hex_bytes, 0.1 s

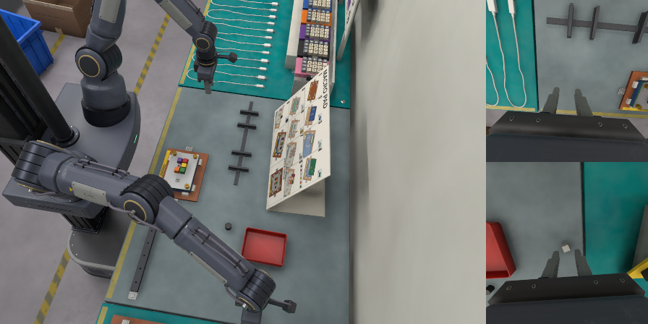R 49 1064 197, 0 100 1, -17 1 -99, 30. L -99 985 936, 0 100 0, -17 0 -99, 30. Base. Camera 1912, 2 85 53, 100 -2 0

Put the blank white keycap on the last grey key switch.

8087F28357E47F2600C37800800800800800800BA2800800800
